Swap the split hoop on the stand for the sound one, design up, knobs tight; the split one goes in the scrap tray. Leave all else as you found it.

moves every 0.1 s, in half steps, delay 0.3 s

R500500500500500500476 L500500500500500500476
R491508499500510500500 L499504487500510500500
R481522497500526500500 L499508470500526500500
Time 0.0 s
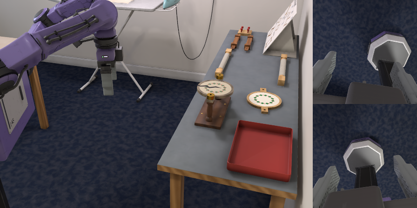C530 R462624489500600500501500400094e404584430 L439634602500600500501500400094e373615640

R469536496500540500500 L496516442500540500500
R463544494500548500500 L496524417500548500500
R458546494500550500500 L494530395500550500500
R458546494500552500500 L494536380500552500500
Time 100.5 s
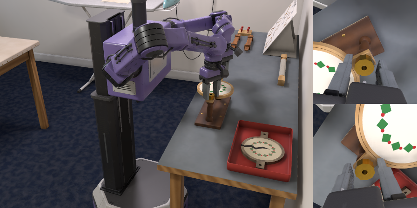C530 R552674559500600500572500570042e495594504 L568674606500600500571500570041e577631688

R500500500500350500500 L500498500500352500500
R500500500500350500500 L500498500500352500500e489458502
R500500500500352500500 L500500500500352500500
R500500500500352500500 L500500500500352500500e487458501
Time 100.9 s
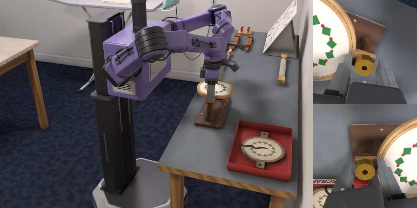C530 R552674560500600500496500600042e495596503 L568674606500600500495500600041e575624689

R500500500502352501500 L499500502500350500500
R500500500502350501500 L499500502500350500500e484458499
R500500500500350500500 L500498500500350500500
R498500499500352500500 L500500500500352500500e483458496
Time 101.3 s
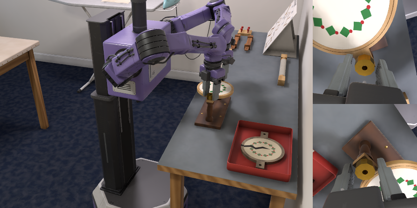C530 R552674560500600500423500564042e496597501 L568674606500600500423500564041e573617689

R498500499500352500500 L500498500500352500500
R500500500500352500500 L500500500500352500500e480456494
R500500500500350500500 L500500500500352500500
R500500500500350500500 L500500500500352500500e477454492
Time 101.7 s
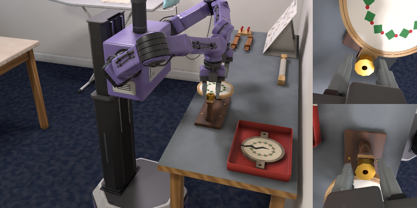C530 R552674560500600500401500485042e496598501 L568674606500600500401500485041e570609689

R500498500500352500500 L500498500500352500500
R500498500500360500500 L498498499500358500500e473452489
R500500500500398500500 L500498500500398500500
R500500500500442500500 L500500500500444500500
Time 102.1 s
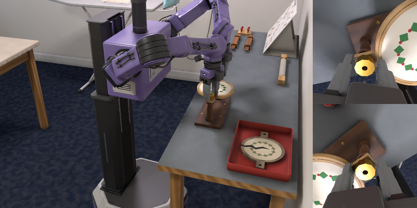C530 R552674559500600500445500417042e496599500 L568674606500600500445500417041e566601687

hold
R500500500500496500460 L500500500500496500460
R500500500500500500460 L500500500500500500460
R498500499500500500460 L498500499500500500467
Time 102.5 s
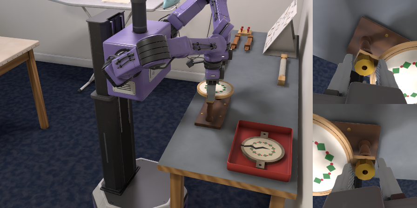C530 R552674559500600500497500400042e496600500 L568674606500600501497501400041e564597686

hold
R499500502500508500500 L499500502500508500500
R499500502500548500500 L499500502500546500500
R499500502500592500500 L499500502500592500500e519534511
R499500502500628500500 L499500502500628500500
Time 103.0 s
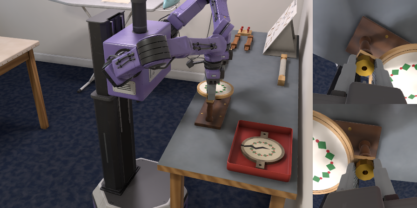C530 R552674559500600500497500400030e496600499 L568674606500600500498500400029e564597686

R499500502500644500500e498492506 L499500502500644500500e530554513
R499500502500648500500 L499500502500648500500
R499500502500650500500 L499500502500648500500e528554509
R499500502500648500500 L499500502500648500500
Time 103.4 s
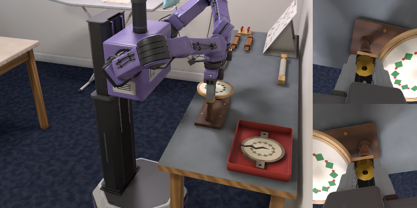C530 R552674559500600500451500413030e496599500 L568674606500600501451500413029e567602688

R499500502500648500500 L499500502499650502500e521550505
R499500502500648500500 L499500502499650502500
R499500502500650500500 L499500502500650500500e518548502
R499500502500650500500 L499500502500648500500
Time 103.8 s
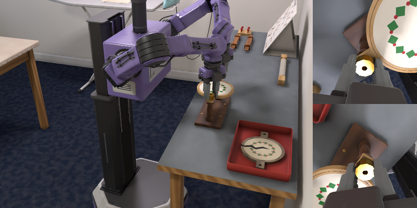C530 R552674559500600500402500479030e496598501 L568674606500600500402500478029e571611689

R499500502500650500500 L499500502500648500500e516548501
R499500502500648500500 L499500502500648500500
R500500500500648500500e496490509 L500500500500648500500e513548499
R500500500500648500500 L500500500500650500500
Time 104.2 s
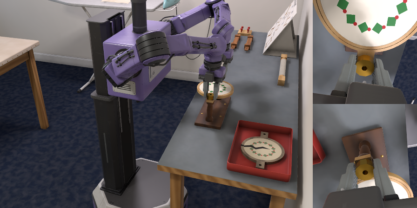C530 R552674559500600500419500558030e496597501 L568674606500600500419500558029e574618689

R500500500500650500500 L500500500500650500500e512548493
R500500500500650500500 L500500500500650500500
R500500500500650500500 L500500500500648500500e509544497
R500500500500650500500 L500500500500648500500e509548494
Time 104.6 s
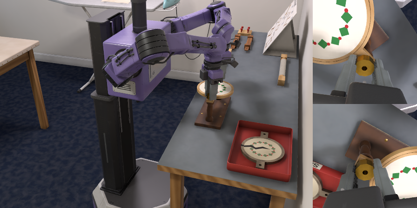C530 R552675559500600500488500599030e495596502 L568674606500600500489500599029e576625689

R500500500500650500500 L500500500500648500500
R500500500500648500500 L500500500500648500500
R500500500500648500500 L500500500500648500500e508548488
R500500500500648500500 L500500500500648500500
